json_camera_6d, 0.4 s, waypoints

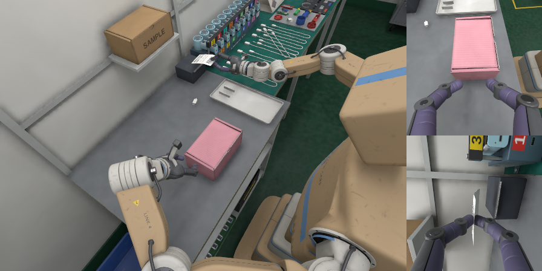R 48 -348 1101, -83 -34 45, 16 62 77, 0, tips 0 -7 145, 0 4 146. L -52 88 770, 41 -2 91, 82 44 -36, 36, tips 0 27 146, 0 -26 147. Base. Camera 1644, -7 -58 -81
{"right": {"position": [0.048, -0.348, 1.101], "rotation": [0.533, -0.712, 0.457, 0.163, 0.617, 0.770], "gripper": 0.000, "thumb": [0.000, -0.007, 0.145], "index": [0.000, 0.004, 0.146]}, "left": {"position": [-0.052, 0.088, 0.770], "rotation": [0.396, -0.898, -0.191, 0.824, 0.439, -0.358], "gripper": 0.036, "thumb": [0.000, 0.027, 0.146], "index": [0.000, -0.026, 0.147]}, "base": [0.000, 0.000, 0.000]}

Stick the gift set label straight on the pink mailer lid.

{"right": {"position": [0.078, -0.301, 1.023], "rotation": [0.233, -0.827, 0.512, 0.241, 0.559, 0.793], "gripper": 0.000, "thumb": [0.000, 0.004, 0.140], "index": [0.000, -0.012, 0.137]}, "left": {"position": [-0.052, 0.088, 0.769], "rotation": [0.395, -0.898, -0.195, 0.823, 0.440, -0.359], "gripper": 0.036, "thumb": [0.000, 0.027, 0.146], "index": [0.000, -0.026, 0.147]}, "base": [0.000, -0.001, 0.000]}
